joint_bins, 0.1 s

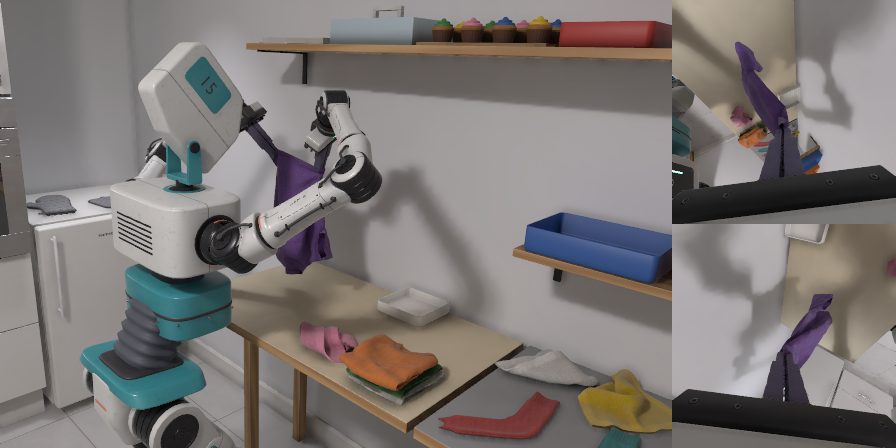R joints 142 47 -99 99 -51 67 138, 456 -80 1234, 41 58 -70, -87 0 -50, 4. L joints 107 46 -54 91 116 -91 -39, 459 125 1235, 27 -67 -69, 93 -1 38, 3. Torso joints 288. Base. Camera -644 -1196 1514, 70 66 -28, 70 -72 4

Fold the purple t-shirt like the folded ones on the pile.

123 132 128 131 130 124 126 7 133 124 126 128 123 126 132 0 128 128 128 128
